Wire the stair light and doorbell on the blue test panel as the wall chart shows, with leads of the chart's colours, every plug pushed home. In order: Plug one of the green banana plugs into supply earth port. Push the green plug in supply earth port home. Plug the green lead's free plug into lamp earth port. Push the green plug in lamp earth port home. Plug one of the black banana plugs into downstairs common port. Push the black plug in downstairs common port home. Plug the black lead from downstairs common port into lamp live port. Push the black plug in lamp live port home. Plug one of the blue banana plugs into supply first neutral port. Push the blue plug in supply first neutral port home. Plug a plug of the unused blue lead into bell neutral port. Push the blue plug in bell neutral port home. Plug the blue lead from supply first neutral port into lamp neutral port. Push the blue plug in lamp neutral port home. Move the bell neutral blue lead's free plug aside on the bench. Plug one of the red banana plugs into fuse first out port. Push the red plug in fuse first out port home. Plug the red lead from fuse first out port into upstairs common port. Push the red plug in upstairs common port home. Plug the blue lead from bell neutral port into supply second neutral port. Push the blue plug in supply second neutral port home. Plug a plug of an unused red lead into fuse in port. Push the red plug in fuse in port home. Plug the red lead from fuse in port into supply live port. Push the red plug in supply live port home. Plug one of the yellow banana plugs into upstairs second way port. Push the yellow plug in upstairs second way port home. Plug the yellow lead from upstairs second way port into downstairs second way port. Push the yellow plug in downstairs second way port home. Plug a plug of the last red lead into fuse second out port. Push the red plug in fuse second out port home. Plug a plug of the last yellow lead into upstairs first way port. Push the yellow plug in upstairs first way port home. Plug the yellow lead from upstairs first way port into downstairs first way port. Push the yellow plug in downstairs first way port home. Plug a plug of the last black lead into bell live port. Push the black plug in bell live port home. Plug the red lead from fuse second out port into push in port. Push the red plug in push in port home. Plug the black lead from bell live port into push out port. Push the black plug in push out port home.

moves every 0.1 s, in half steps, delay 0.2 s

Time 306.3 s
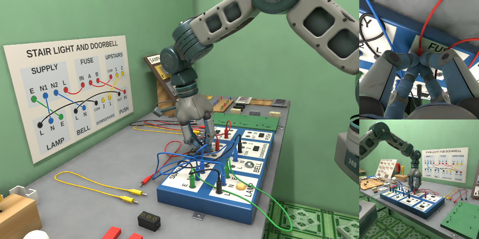C519 R515585429524597499571483569003t500487659i514500659m500509660r491500660e550488392

Rt500508496m500489493
Rt500508496m500489493r514500492
Rt500509496i487500494m500488493r515500492
Rt500510495i486500493m500486492r516500491
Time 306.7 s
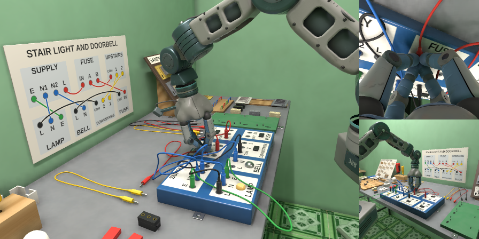C519 R515585429524597499571483569002t500488658i514500659m500509659r491500660e550488392

Rt500511495i485500492m500485492r518500490
Rt500511494i484500491m500483490r519500489
R500502500t500512494i483500491m500482490r520500489
R499494499t500513493i481500490m500481489r521500487
R496486499t500514492i480500489m500480488r523500486
R496478499502506510500i479500488m500479487r524500485
R499476499502512521500t500512494i483500491m500483490r520500489
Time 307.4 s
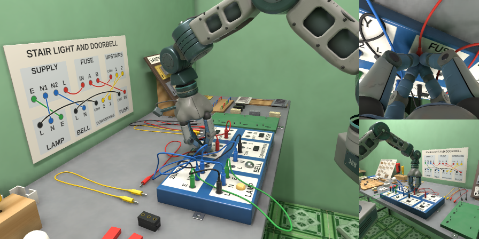C519 R515585429524597499571483569001t500488659i514500659m500509659r491500660e550487391

R507474498502520535500
R508472500505528544500t500513493i481500489m500481489r521500487
R508472497508530549500t500515492i478500488m500478487r524500485
R508474494511530549500t500517490i475500485m500476484r527500482
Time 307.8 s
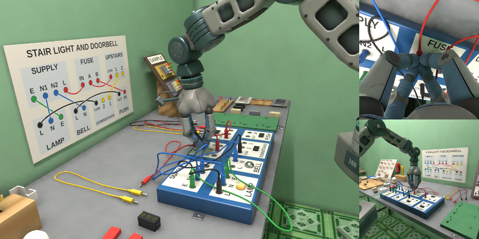C519 R515580429506600500580495560001t500488659i514500659m500509659r490500660e563480388

R508478491514530549500t500519489i473500483m500473482r530500480
R508482488515530548500t500520488i471500481m500472480r531500478
R509494481519530546500i470500481m500471480r532500478
R511506480524530545500t500521487i469500480m500470479r533500477
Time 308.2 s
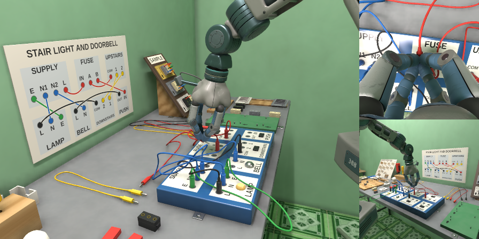C519 R515574427468594513588525540001t500488658i514500659m500508658r491500660e580473378

R515514481525530543500i468500479m500469478r534500476
R518520484526530539500t500522486i468500478m500468477r534500475
R518522487525524532500
R514522488519516524500
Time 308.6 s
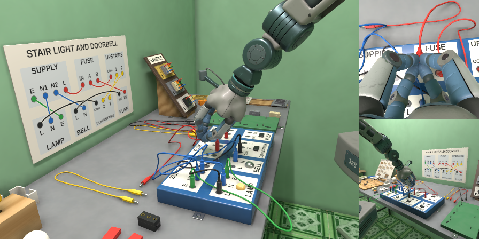C519 R518576424446576537584547527001t500488658i514500659m500508658r491500660e589471370

R510520493512510511500
R507518496t500520488i471500481m500471480r531500478
R503512497t500517490i475500485m500476485r526500483
R501506499500500500500
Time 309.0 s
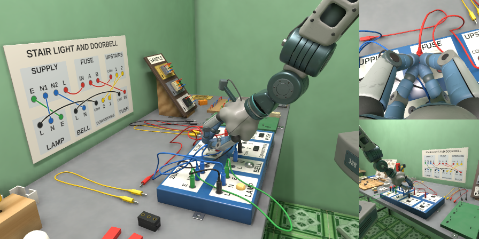C519 R520579422442566548581553525001t500488658i514500659m500508658r491500660e586474369

hold
R500500500r527500483
R501500501t500516491i477500486m500477486r526500484
R509508508t500515492i478500487m500479487r524500485
R517514514t500514492i480500488m500480488r522500486e505512515
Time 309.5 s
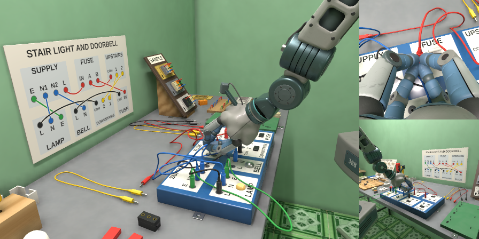C519 R520580422442566548581553525001t500488658i514500659m500508659r491500660e586474370

R514514511t500513493i481500489m500481489r521500487
R509508503t500509495i487500493m500487493r515500491
R501506499t500509496r515500492
R500508500i487500494m500488494
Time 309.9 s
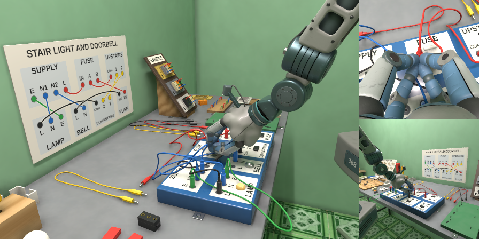C519 R523583424442566548581553525001t500488658i514500659m500509659r490500660e586476372

R500506500i487500493m500487493
R500504500t500510494i485500492m500485491r518500490
R504500496t500512494i483500491m500483490r520500489
R508498494
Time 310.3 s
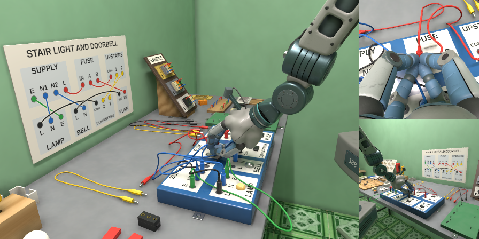C519 R523584424442566548581553525001t500488659i514500659m500509659r490500660e585476372

R510498493t500509495i486500493m500486493r517500491
R511498491t500508496i488500494m500488494r515500493
R513500493
R511500494r515500492
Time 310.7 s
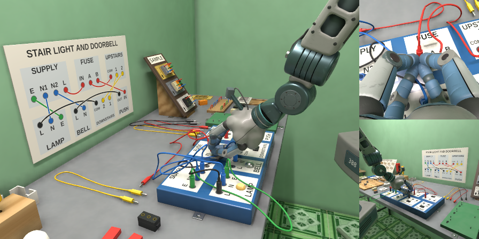C519 R525583422442566548581553525001t500489658i514500659m500509659r490500660e587475371

hold
hold
hold
R500502500t500512493i481500490m500482489r521500487
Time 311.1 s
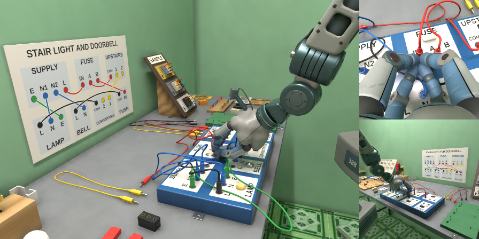C519 R526584421442566548581553525001t500488658i514500659m500509659r490500660e587475371

R501504499t500518489i473500483m500473482r530500480
R501506499t500520488i470500481m500471480r532500478
R501508499t500521487i468500478m500469478r535500476
R500510500t500524484i463500473m500464472r539500470
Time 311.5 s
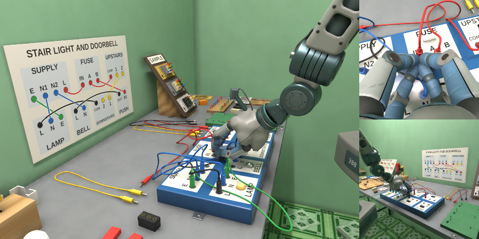C519 R526584421442565548581553525000t500489658i514500659m500508658r491500660e587475371

R501510501t500525483i461500471m500463471r541500468
Rt500518488i469500479m500473479r531500477
R503508500t500504496i487500492m500493493r510500491
Rt500494500i501500498m500508499r494500497
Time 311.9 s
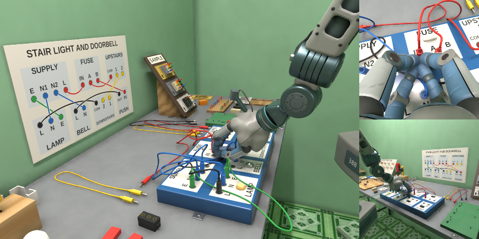C519 R526585421442565548581554525000t500490657i514500659m500507658r491500660e586476372

Rt500492501i503500498m500509500r492500498
Rm500509500r492500499
Rt500497501m500507501r494500500
Rm500506501r495500500
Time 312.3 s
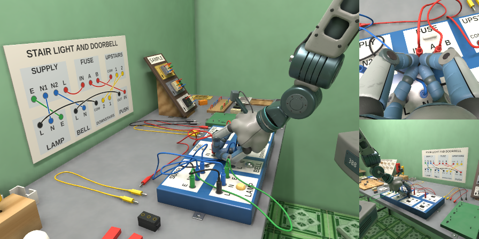C519 R526585421442566548581553525013t500483657i516500657m500515657r485500657e586476372

R500500500499498499500t500497500i504500501m500508501r492500501
R497500503491496489500r492500501
R497498506484492479500t500495500i505500500m500508500r491500501
R494496506480490475500t500497500m500508501r492500501
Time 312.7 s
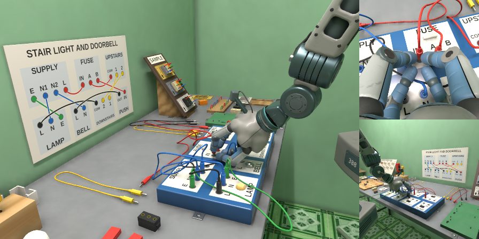C519 R526585421443567547581552525019t500481658i519500658m500520657r481500656e587475372

R494496506478490474500m500508501r493500501
R492494506480488472500t500499500
R489494509481488474500i501500500m500504501r496500501
R489494509481490474500r500500501
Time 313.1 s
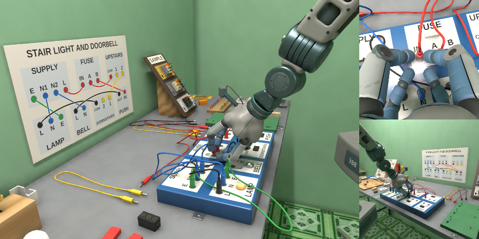C519 R526585422454582533588540524029t500478658i522500657m500526657r474500657e587473373

R489494509482490472500m500499501r504500501
R490494510484490471500m500498501r505500500
R490494510484490471500m500497500
R490494507484490471500m500497500
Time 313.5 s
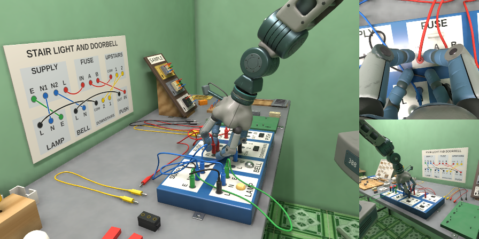C519 R524584423469593519593525527032t500477658i523500657m500528658r474500658e581473377

R492496506484490471500t500503500i497500500m500494500r504500500
R493498504484490471500t500508497i489500495m500487495r512500495
R494500503485490472500t500503500i497500500m500495499r503500500
R497500503490494482500t500510495i485500493m500484492r515500493
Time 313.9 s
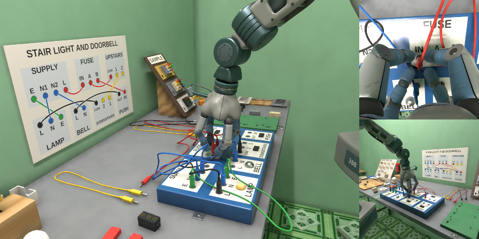C519 R522583425489599506595508532026t500478658i522500657m500523658r478500657e572476383

Rt500498501i503500502m500503502r496500502
Rt500497501i504500502m500504502r496500502
Rt500501500i498500499m500498500r503500499
Rt500517490i475500484m500475484r526500484
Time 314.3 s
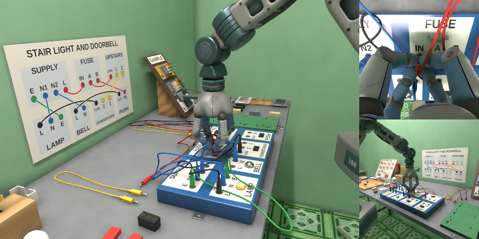C519 R522583425500600500594500535015t500482656i517500656m500517656r483500656e568478385

Rt500529480i458500466m500458466r542500466
Rt500497501i502500501m500503501r498500501
Rt500509495i483500490m500484491r517500490
Rt500521486i467500474m500468475r533500474
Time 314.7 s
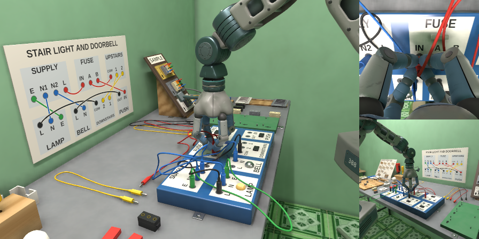C519 R522583425500600500594500535005t500487654i512500654m500511653r488500654e568478385

Rt500529479i458500462m500459463r541500462
Rt500527480m500461464
Ri460500463
hold
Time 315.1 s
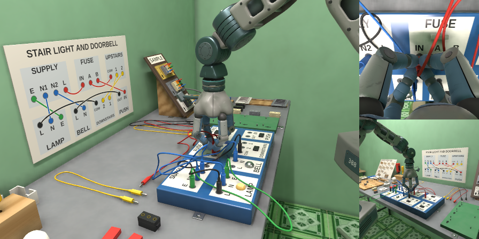C519 R522583425500600500594500535004t500487654i512500654m500510653r489500654e568478385

hold
R500506500
R500512500
R500516500
R499520499
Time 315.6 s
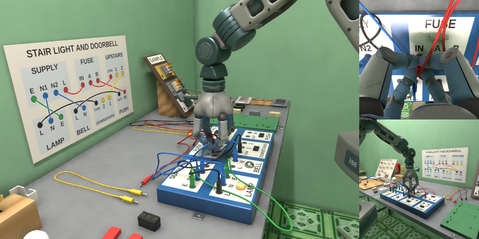C519 R522584425500600500594500535004t500488653i512500654m500510653r489500654e567478386

R500522497
R500526497
hold
R499518499
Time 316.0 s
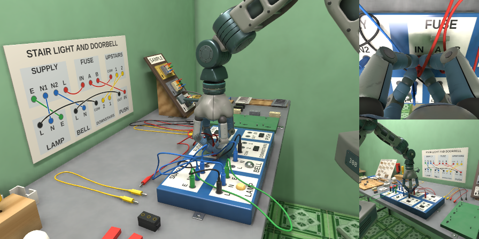C519 R522585425500600500594500535004t500488653i512500654m500510653r489500653e567479386

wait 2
R499514499t500523485i465500471m500466471r535500471
R499510499t500516490i475500482m500475482r525500482
R499508499t500506497i491500495m500491495r509500495
Rt500499500i501500500m500501500r499500500
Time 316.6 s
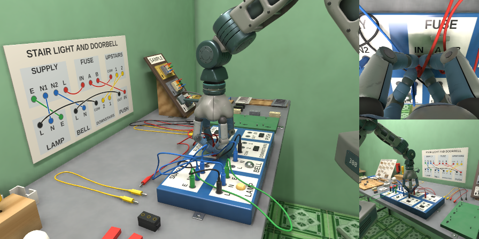C519 R522585425500600500594500535004t500487653i512500654m500511653r489500654e567479386

Rt500498500i502500500m500502500r498500500
hold
hold
R500498500
R500480500
